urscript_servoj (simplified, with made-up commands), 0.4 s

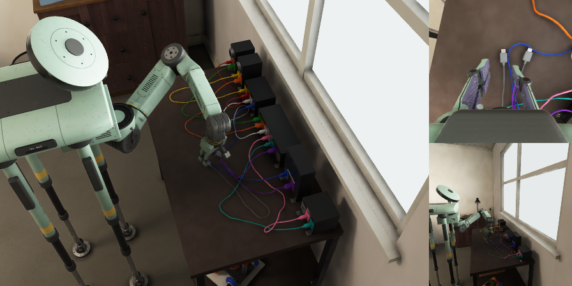R joints -39 112 80 126 62 99 -20, 530 -118 81, -10 23 -97, 93 38 0, 44. Torso joints 540. Base. Camera 239 -1173 1483, 18 61 -77, 95 -32 -3
servoj([-0.6828, 1.9514, 1.4018, 2.1936, 1.0745, 1.7203, -0.3456])
rq_move(161)
set_torso([0.540])
set_base([0.000, 0.000, 0.0000])

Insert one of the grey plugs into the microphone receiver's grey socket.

servoj([-0.7960, 1.8779, 1.4175, 2.2950, 1.1930, 1.6005, -0.3659])
rq_move(195)
set_base([0.000, 0.000, 0.0003])
